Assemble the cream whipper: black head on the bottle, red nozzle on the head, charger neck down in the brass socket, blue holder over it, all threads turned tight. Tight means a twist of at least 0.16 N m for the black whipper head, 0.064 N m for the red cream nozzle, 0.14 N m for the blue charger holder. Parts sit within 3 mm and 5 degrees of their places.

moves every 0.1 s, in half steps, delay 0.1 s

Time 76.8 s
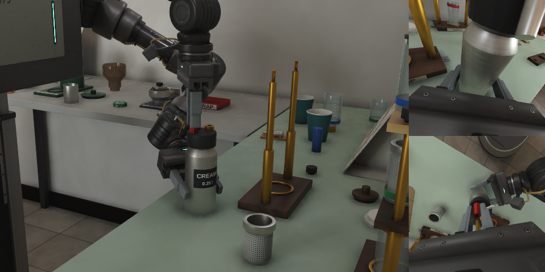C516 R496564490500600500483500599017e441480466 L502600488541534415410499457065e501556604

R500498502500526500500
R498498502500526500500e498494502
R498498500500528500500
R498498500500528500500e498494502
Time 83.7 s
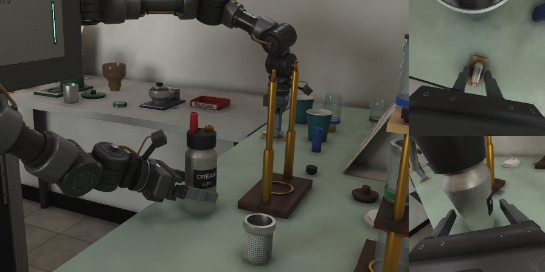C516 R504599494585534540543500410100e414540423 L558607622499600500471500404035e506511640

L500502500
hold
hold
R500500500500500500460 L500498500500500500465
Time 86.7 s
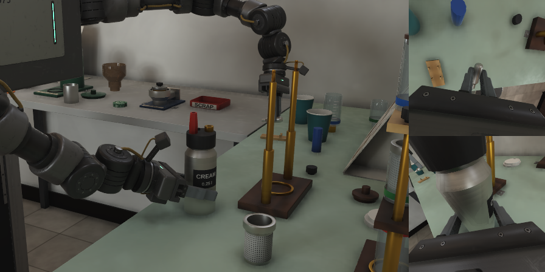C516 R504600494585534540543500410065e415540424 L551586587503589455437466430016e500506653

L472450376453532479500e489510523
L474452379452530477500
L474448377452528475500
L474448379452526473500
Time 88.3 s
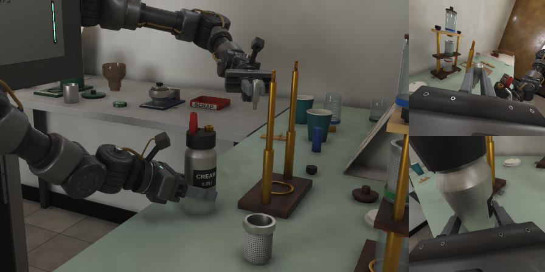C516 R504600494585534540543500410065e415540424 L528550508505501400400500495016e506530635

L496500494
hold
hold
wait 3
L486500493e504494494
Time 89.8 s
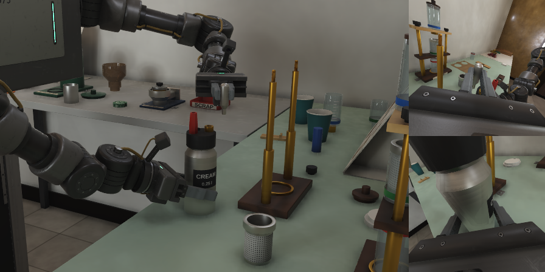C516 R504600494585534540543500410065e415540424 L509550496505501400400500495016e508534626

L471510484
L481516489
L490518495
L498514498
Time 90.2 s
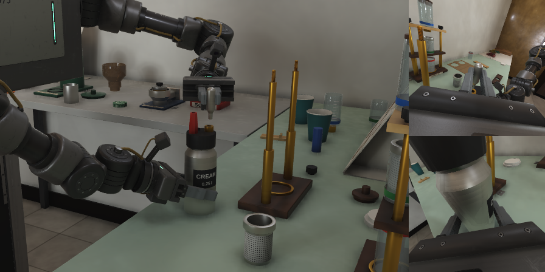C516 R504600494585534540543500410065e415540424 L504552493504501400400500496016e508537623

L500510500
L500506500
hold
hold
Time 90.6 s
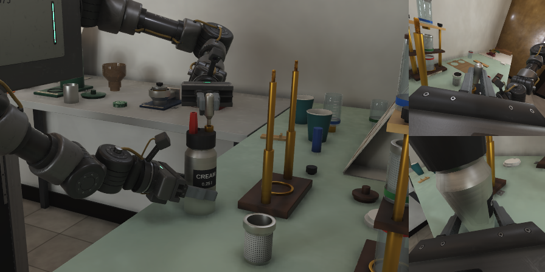C516 R504600494585534540543500410065e415540424 L504554493504501400400500496016e507538623

hold
L500500500
L500504500498498500500
L500508500
L500510500
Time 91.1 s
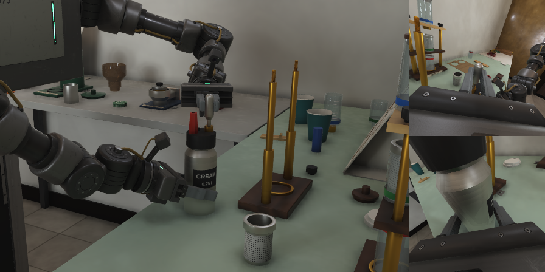C516 R504600494585534540543500410065e415540424 L504555493505500400400500495016e507539623

L500510500e502498496
L500512500
L500510500
L500508500
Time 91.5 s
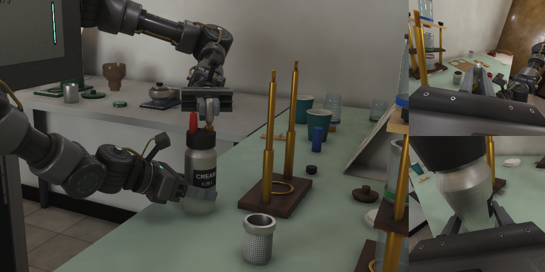C516 R504600494585534540543500410065e415540424 L504558493505500400400500495016e507540622

L498506500
hold
L500500500500500500500
hold
L500500500502500500500
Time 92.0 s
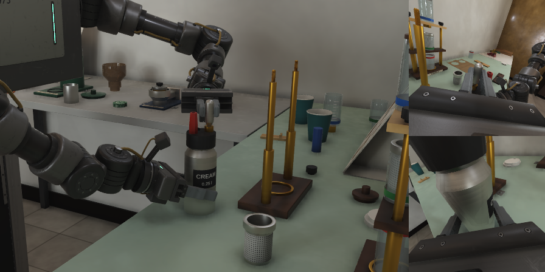C516 R504600494585534540543500410065e415540424 L504558493505499400400500495016e507540622

hold
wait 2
L500500500500500500510
hold
hold
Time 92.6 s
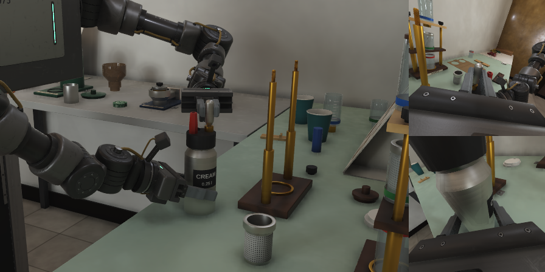C516 R504600494585534540543500410065e415540424 L504558493505500400400500495019e507540622

hold
hold
L499500508
L497500520
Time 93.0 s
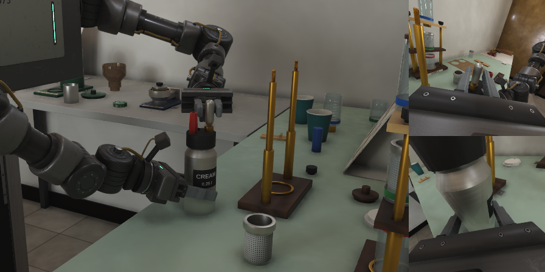C516 R504600494585534540543500410065e415540424 L504558493505500400400500495026e507540623

L505502540502496500500
L516504561504492500528
L539508580508482501500
L566514590514472503500
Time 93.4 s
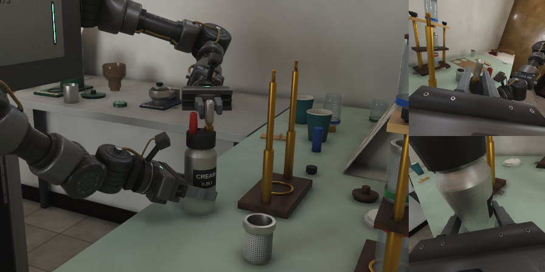C516 R504600494585534540543500410065e415540424 L506558502510502400400500490033e505538634

L582518595516466503500e481468575
L588520594516464505500e480466567
L591524596516462507500
L587524597516464507500
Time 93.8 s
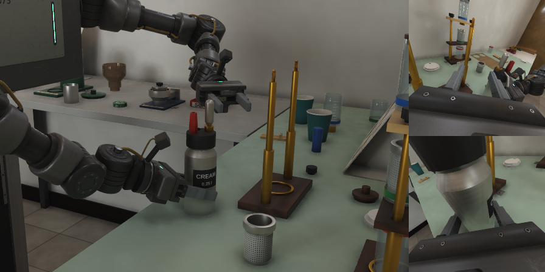C516 R504600494585534540543500410065e415540424 L523562522533514407406499466054e500532649

L583526601516462507500
L579526603516462507500
L575528607515464509500e475474546
L573528609515464511500
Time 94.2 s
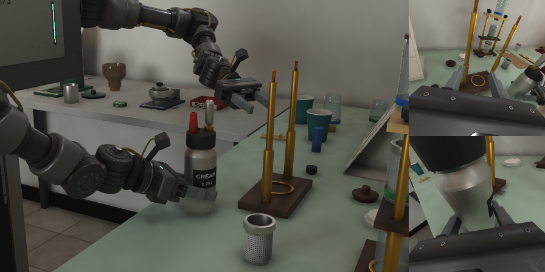C516 R504600494585534540543500409065e415540424 L540568544555526421418500443054e494527660

L568530612513464511500
L564532614513462513500
L558534616513462513500
L554534617511462513500
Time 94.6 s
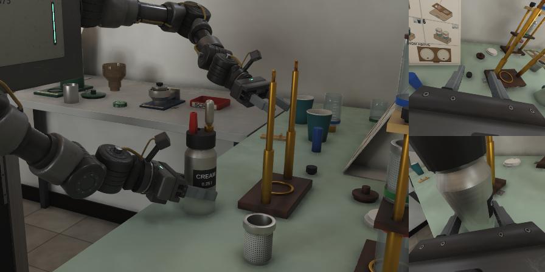C516 R504600494585534540543500409065e415540424 L554574567571538441436500423054e489523668

L552540613509464515500
L551544605509466515500e493486511
L552546587507470514500
L550542559505476510500
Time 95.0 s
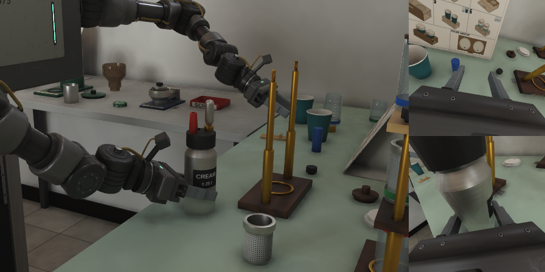C516 R504600494585534540543500409065e415540424 L567584593579550465460499408054e487521671

L538534530504486506500
L527522512502492502500
L512512503
L506506500
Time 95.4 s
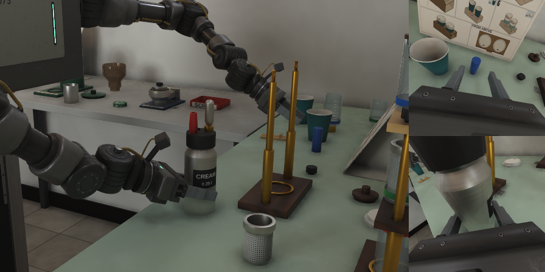C516 R504600494585534540543500409065e415540424 L573589597580553471466500406054e489523668

hold
hold
hold
L512506497
L526516492502500502500
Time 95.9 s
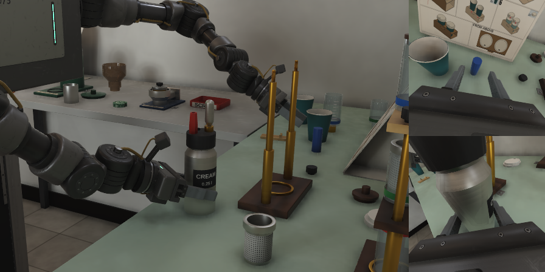C516 R504600494585534540543500409065e415540424 L574590597580553471466500406054e490523667

L539526485
L547530483
L543528485
L533522488
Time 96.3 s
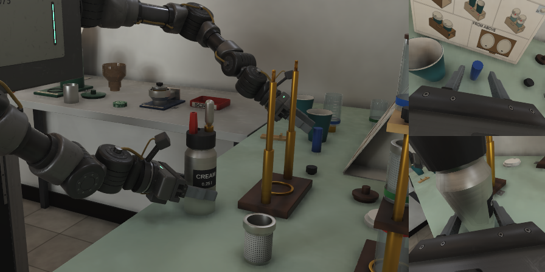C516 R504600494585534540543500410065e415540424 L583596593579554472466500406054e495527659

L522514493
L514508495
L506502498
hold
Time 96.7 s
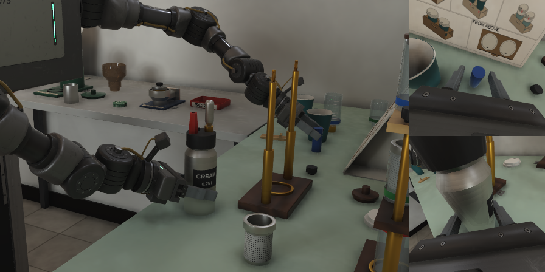C516 R504600494585534540543500410065e415540424 L586598592579554472466500406054e497529656

hold
L500500500500498500460
L500500500500498500460
L500500500500500500460
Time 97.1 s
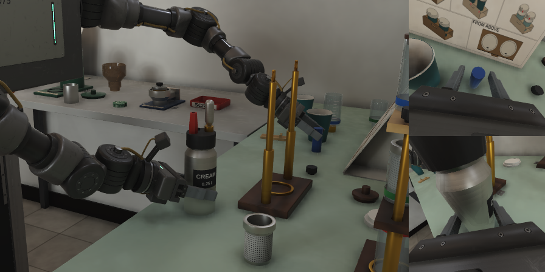C516 R504600494585534540543500410065e415540424 L586598592580554472467500406050e497529656

L500500500500500500460
L500500500500500500464
hold
hold
hold
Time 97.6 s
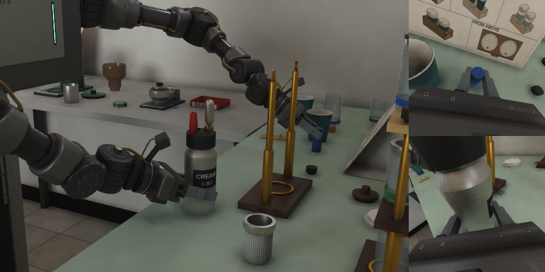C516 R504600494585534540543500409065e415540424 L586598592580554472467500406025e497529656

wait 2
L498484500500502500500
L496464494500504500500
L485434479500510500500
L469414460500520500500
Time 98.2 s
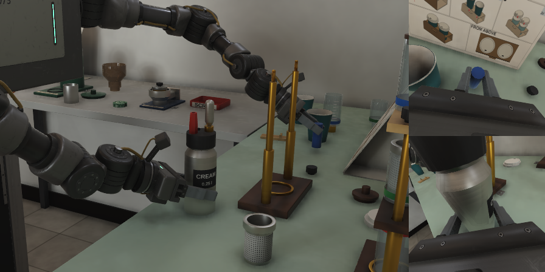C516 R504600494585534540543500410065e415540424 L584588589578554468462500408025e496525658

L454406441500526500500
L443412428500530500500e495458514
L436416418498530500500
L434420414498530502500
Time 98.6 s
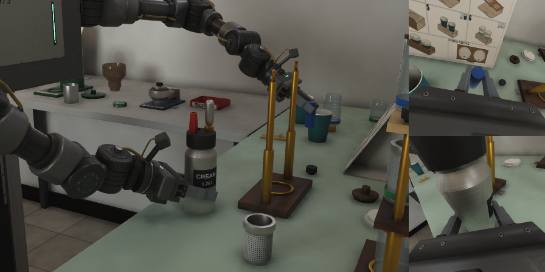C516 R504600494585534540543500410065e415540424 L572570574570553452444500417025e494517662

L430424412500532502500
L430424410500532500500
L430430410500530500500
L428432409500530500500e520470469
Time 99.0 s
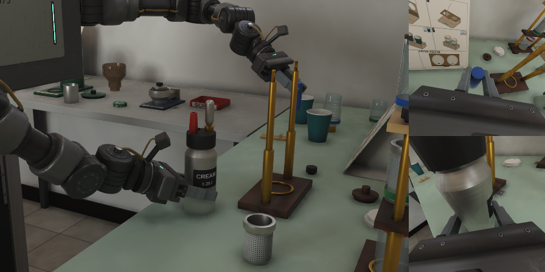C516 R504600494585534540543500409065e415540424 L559557558559554440429500430025e497512659

L426434409500530500500e524466462
L424436407500532500500e523466458
L424440407500532500500e527466448
L422444407500530502500e526464442
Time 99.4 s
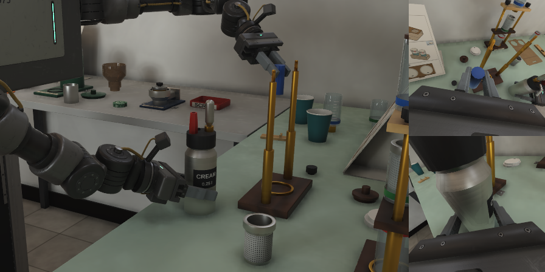C516 R504600494585534540543500409065e415540424 L542542536543554427414500450025e502505650

L422452407500530502500e526468436
L424458407500528500500e524470436
L432470418500524500500
L441480432498518500500
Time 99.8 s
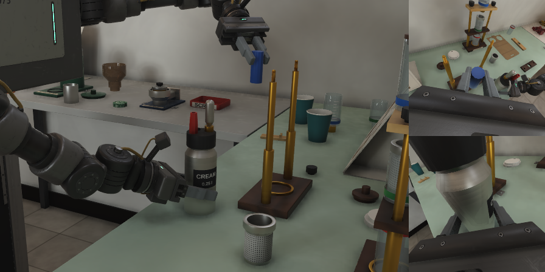C516 R504600494585534540543500410065e415540424 L528535520530554421406500465025e507499637

L461492456498510500500
L478498475500504500500
L491500489500502500500
L496498494
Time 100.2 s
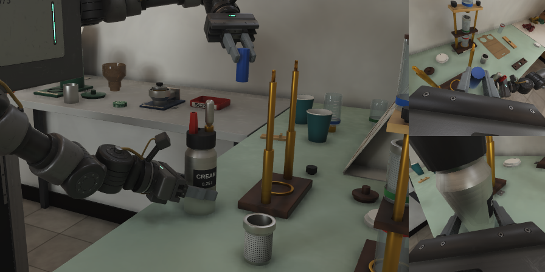C516 R504600494585534540543500410065e415540424 L522534513526554420405500470025e508498631

hold
hold
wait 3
L489500487
L476500472
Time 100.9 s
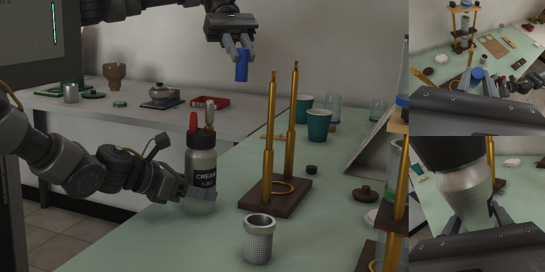C516 R504600494585534540543500410065e415540424 L522533513526554420405500470025e509498630

L463500454
L456500443
L456500441e508482433
L459500449e504480438
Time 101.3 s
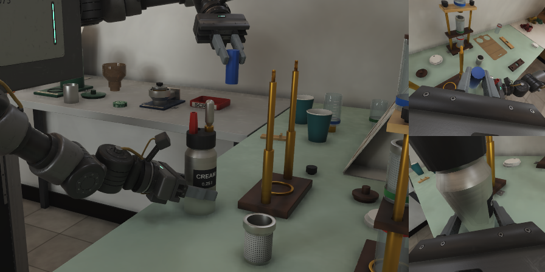C516 R504600494585534540543500409065e415540424 L514534503525554420405500470025e511495618

L463502454
L469504462
L476510470
L482514477
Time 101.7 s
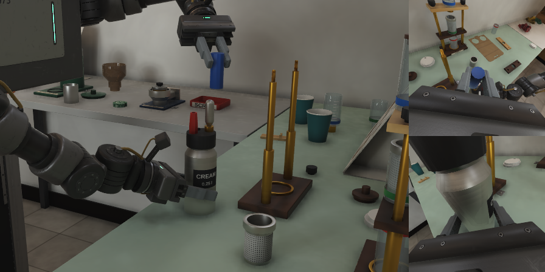C516 R504600494585534540543500410065e415540424 L507535493526554420405500470025e511493608

L489520487
L496522494
L498522500
L498526500
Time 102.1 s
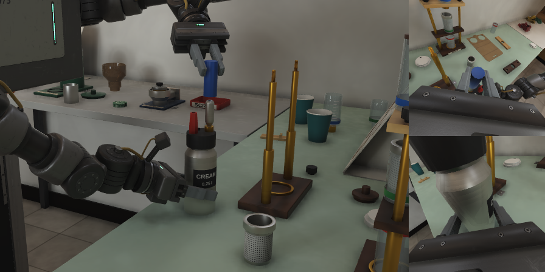C516 R504600494585534540543500410065e415540424 L505538491526554420405500470025e511497605

L500534500
L500542500
L500546500
L500544502
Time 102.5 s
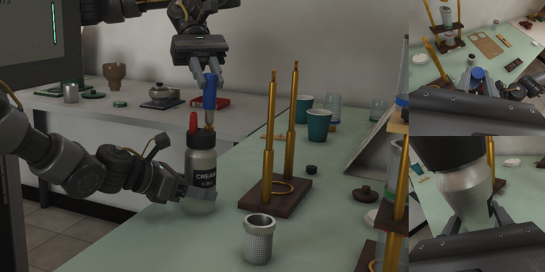C516 R504600494585534540543500410065e415540424 L505547491526554420405500470025e512503605

L500536500
L500526500
L500516500e502508500
L500510500e500500500
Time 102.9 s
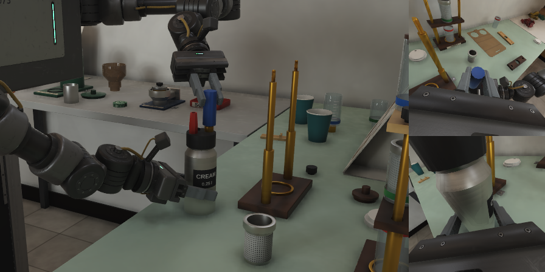C516 R504600494585534540543500409065e415540424 L505553491526554420405500470025e513508605

hold
hold
hold
L500500500500500500510
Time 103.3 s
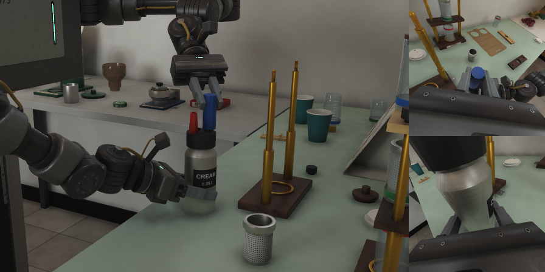C516 R504600494585534540543500409065e415540424 L505554491526554420405500470025e513508605

hold
hold
hold
hold
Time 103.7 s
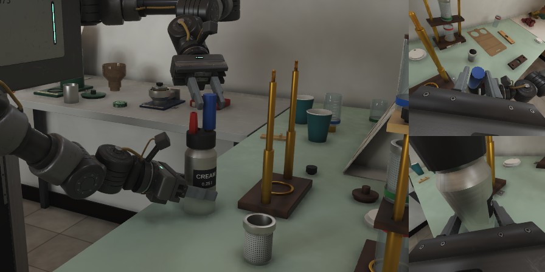C516 R504600494585534540543500409065e415540424 L505554491526554420405500470035e513508605

L498500502510500503500
L498500502523500509500
L498500500537502512500
L500502502549500515500
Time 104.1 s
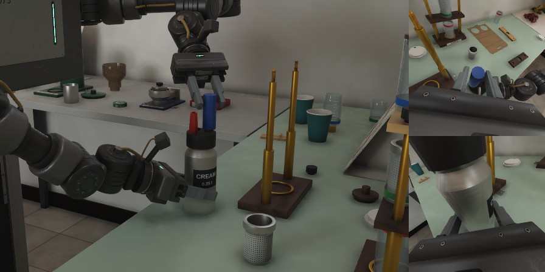C516 R504600494585534540542500409065e415540424 L505554492522566428404500470035e512500599

L498502506555500516500
L499500508557498518500
L499502508555498518500
L498502506555500516500
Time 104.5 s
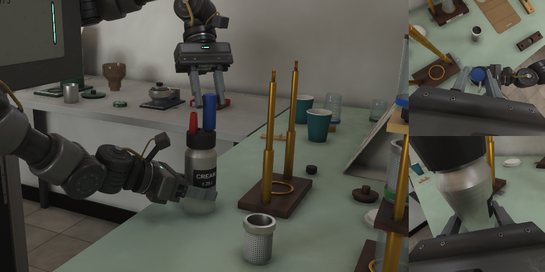C516 R504600494585534540542500409065e415540424 L505555493512591459405499470035e505485581

L496502506555500516500e434442384
L496500504551494517500e420444381
L498498502539472515500e425458401
L498498502525444512500e441474428
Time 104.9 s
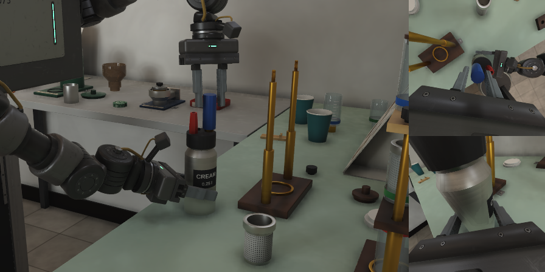C516 R504600494585534540543500409065e415540424 L504555494503600491406499466035e491475558

L500500504513418507500e465482462
L500500502504400502500e485492487
L500500502500394500500e498496498
L500500500500392500500e502502500
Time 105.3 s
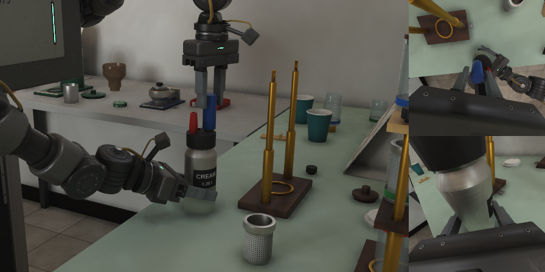C516 R504600494585534540543500410065e415540424 L504555494500600500443500418035e487473554

L502500500500390500500e502504500
L500500500500390500500e500502498
L500500500500390500500e498498500
L500500500500390500500e500500500
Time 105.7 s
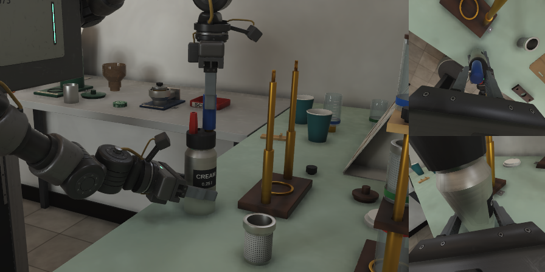C516 R504600494585534540543500409065e415540424 L504555494500600500518500402035e487473554

L498500502500392500500e502502500
L500500502500392502500e500498500
L500500500500390502500e498498498
L500500500500390500500e500500498
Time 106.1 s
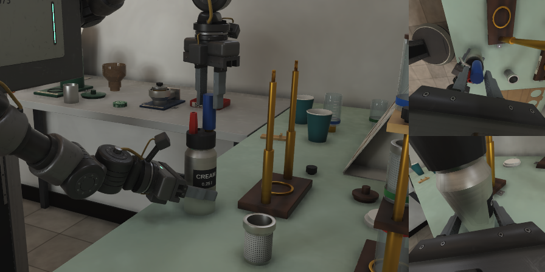C516 R504600494585534540543500409065e415540424 L504555494500600500582500443035e487473554

L498500500500388500500e500500496
L500500500500390500500e500500500
L500500500500392500500e500502498
L500500500500396500500e500500500
